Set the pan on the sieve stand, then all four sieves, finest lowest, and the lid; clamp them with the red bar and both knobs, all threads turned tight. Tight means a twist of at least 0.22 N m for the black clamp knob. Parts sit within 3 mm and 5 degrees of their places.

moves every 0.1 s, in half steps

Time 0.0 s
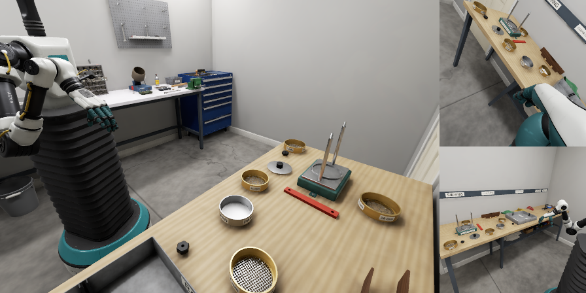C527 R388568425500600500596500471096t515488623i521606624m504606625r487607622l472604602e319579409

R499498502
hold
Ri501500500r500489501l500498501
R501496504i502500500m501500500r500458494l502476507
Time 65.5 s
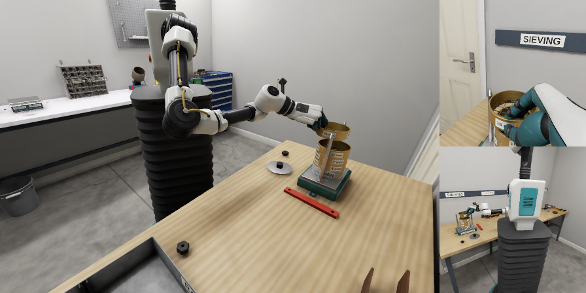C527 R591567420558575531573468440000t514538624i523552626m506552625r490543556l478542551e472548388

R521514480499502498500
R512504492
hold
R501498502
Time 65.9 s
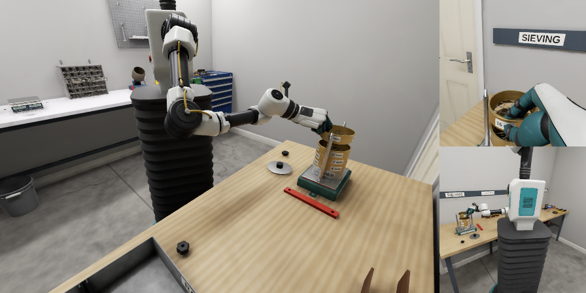C527 R594569418559575530573467440000t514538624i523552626m506552625r490543556l478542551e473549388

hold
hold
hold
Rt503518493i498489496
hold
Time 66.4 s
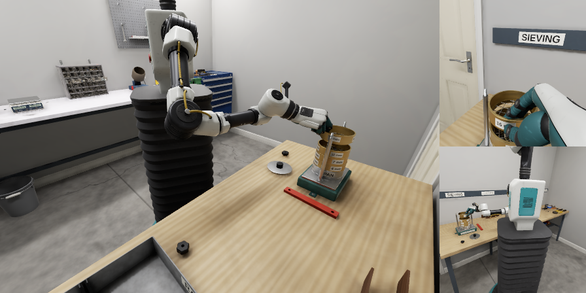C527 R594569418559575530573467440000t514538624i524552626m506552625r490543556l478542551e473549388

R502496504
R502498504
hold
hold
hold
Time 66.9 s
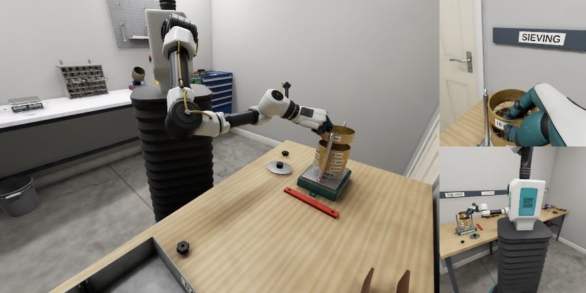C527 R594569418559575530573467440000t515538624i524551626m506552625r490543556l478542551e473549389

R499504498505500506500
R500512496511500512500
R500518496508500512500
R500516500
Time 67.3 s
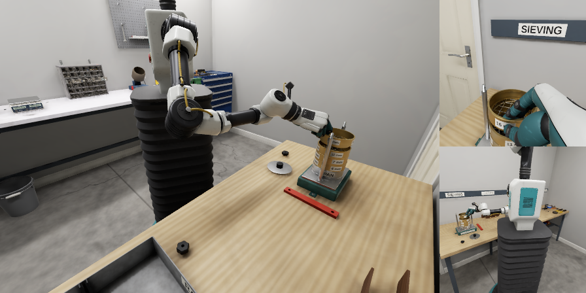C527 R594572417554577534574475438000t515538624i524551626m506552625r490543556l478542551e474547387

R499514503499500498500
R500514504498500496500
R499512503496500493500
R499508503495500491500
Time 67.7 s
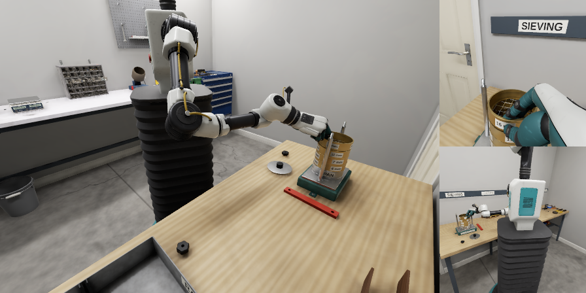C527 R594575417556576533574473439000t515538624i524551626m506552625r490543556l478542551e472551390

R499506503
hold
hold
hold
Rt501509497i499495498m500497499
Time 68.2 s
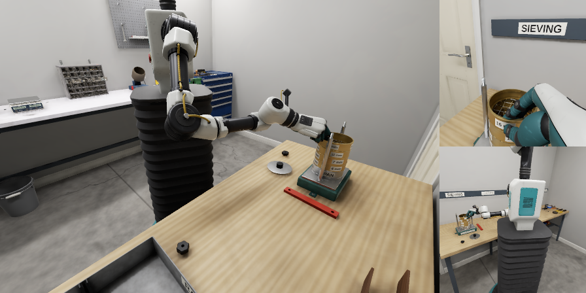C527 R594576417558575532573470439000t515538624i524551626m506552625r490543556l478542551e472552392

R499494503t499500500i500499500m500499500
Rt500498500i500502500m500502500
Rt500496500i500505500m500504500
Rt500491500i500513499m500512500r500499502l500499501
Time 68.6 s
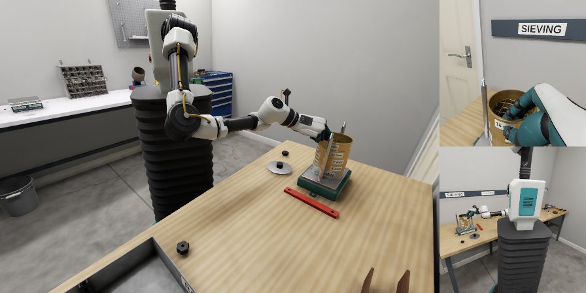C527 R594576417558575532573470439004t514535624i524553626m506554625r490543556l478542551e472552391

R501494502t501477500i500525499m500521500r500497503l501498505
R501472502t501483500i500520500m500519500r500498506l500499504
R499450503t501490500i499514500m500514500r500499504l501498504
R498442505t500499500i499504500m500506500r500500503l500499504
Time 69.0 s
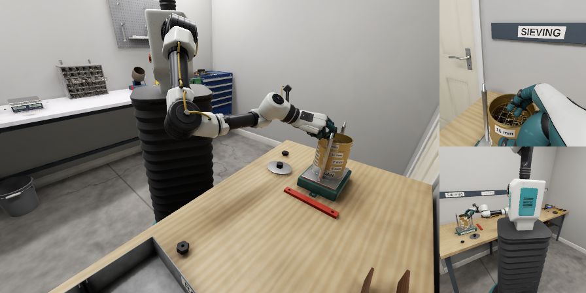C527 R594571417558575532573470439044t515516624i524576626m506575625r490540561l478540555e473548388

R492450511497498504500r500501504l501499504
R476472528494492510500
R459494546492486515500r500500502
R446522557488482520500r500500502l500500501
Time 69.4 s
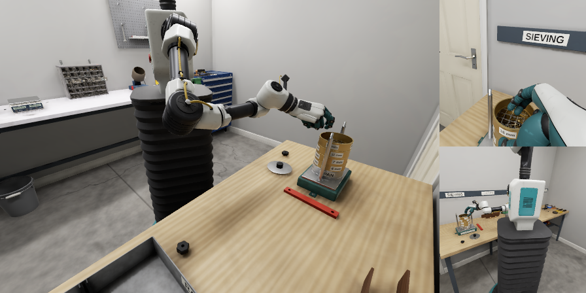C527 R589565422552579533578472444045t515517624i523577625m506577625r490541565l479539559e474542382

R441544560486480525500
R445566551484480526500r500499501
R453580535486480525500
R460592523486480525500
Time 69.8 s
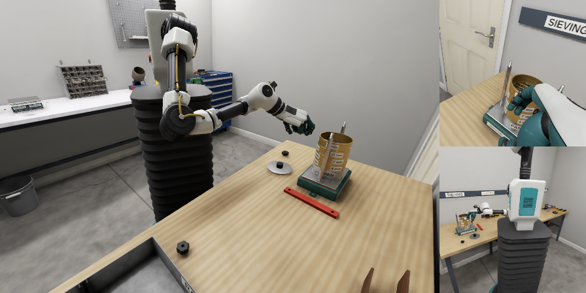C527 R577578431533589530588481457045t515517624i523577625m506577625r490540566l479539559e467554394

R464596517486480525500
R467598515484480526500
R470594516486480525500
R477576516489484522500
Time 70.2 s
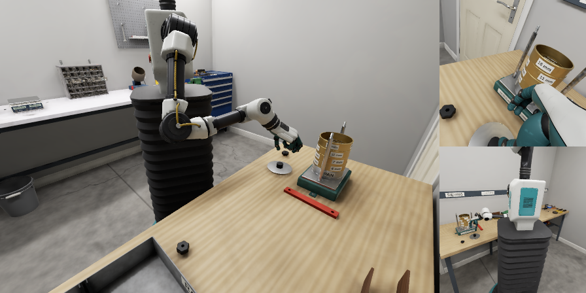C527 R569598434513596524596494471045t515517624i523577625m506577625r491540566l479539559e463562405

R484556513490488516500
R493530508
hold
hold
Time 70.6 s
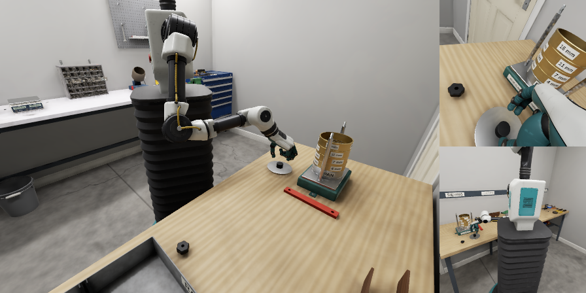C527 R567606435505598520597500476045t515517624i523577625m506577625r491540566l479539559e463565411

hold
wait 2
R500498500
hold
hold
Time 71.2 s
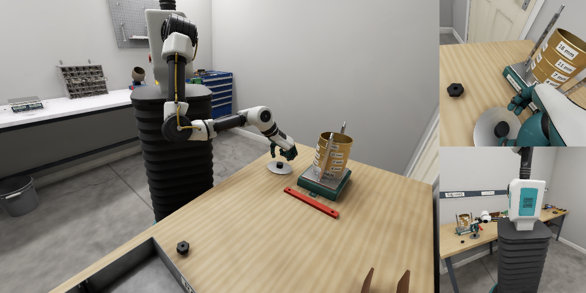C527 R567606435505598520597500476045t515517624i523577625m506577625r491540566l479539559e462565410

hold
R501516502t500505500i500495500m500495500
R501536502
R500544504500498500500t500505500i500495500
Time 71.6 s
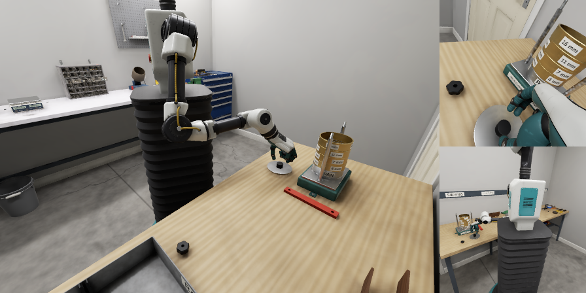C527 R567610434505598520597500476039t515520624i523573625m506574625r491540566l479539559e462566412

R500538504t500504500i500495500m500495500
R499528503t500504500i500495500
R501518502t500504500i500495500m500496500
Rt500504500i500495500m500495500
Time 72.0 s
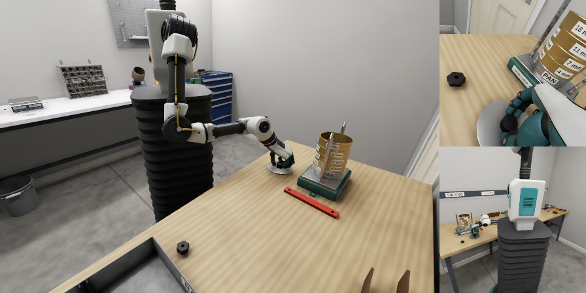C527 R567616435504598520597500477030t515524625i523568625m506569625r491540566l479539559e461567415

Rt500505500i500495500
Rt500505500i500495500m500496501
Rt500500499i500499500m500496501
Rt500499499m500496500
Rt500506499i500496499m500499500
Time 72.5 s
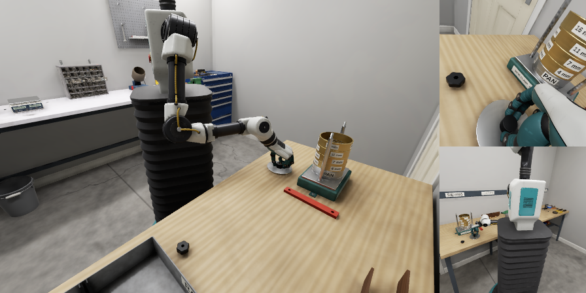C527 R567616435505598520597500477024t515525624i524564626m506563625r491540566l479539559e462567415

Rt501515497i499493498m500497498r500501498l500500498
R496500502t502522494i499490497m500494497r500500497l501500497
R498488501t502523493i498489496m500492496
R501468502r500500497l501501497
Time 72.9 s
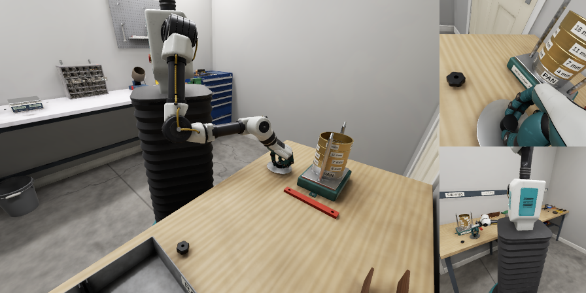C527 R567615435505598520597500477021t515528624i524563626m506564625r491540563l479539557e461567415

R505436502t502514496i498491497m500494498r500500497
R510410502500502500500l500500498
R520394499501504502500t502517495i499490497r499500497l500500498
R529388496499506503500t503519495i499489497m499493497l500500498
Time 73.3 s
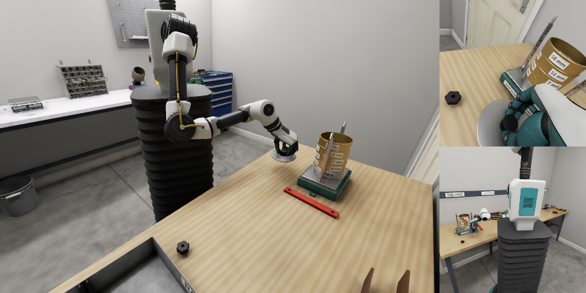C527 R569598434505598521597501475021t515528624i524563625m507564625r490540560l479540554e466564408

R535386493500508504500t503521494i498488497m499492497r500501497l500501498
R536386495500510504500r500501498l500501498
R536386495502512504500i498488496r500501498
R538390491502512504500i498487496r500501499l500501499
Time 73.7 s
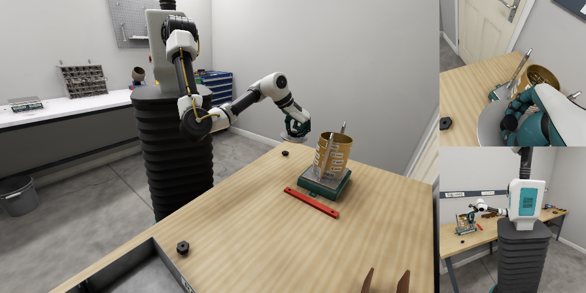C527 R577575432504598521595503468020t515529624i524564626m506564625r490541557l479541552e480557400

R547402482502510504500
R559416474499510503500
R569444460499508503500m500492497r499501499l500501499
R578470446500506500500
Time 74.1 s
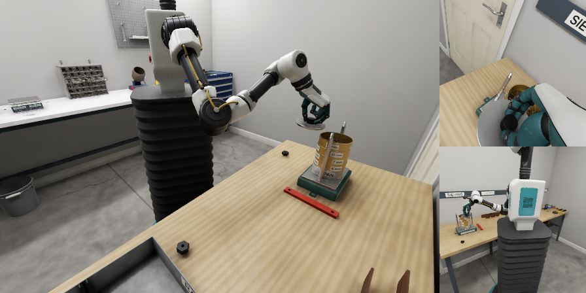C527 R589561426503598521592506462020t515529624i524564626m506563625r490542556l478542551e496550398

R583494435500504500500
R580508432
R562514446499502498500
R543512462
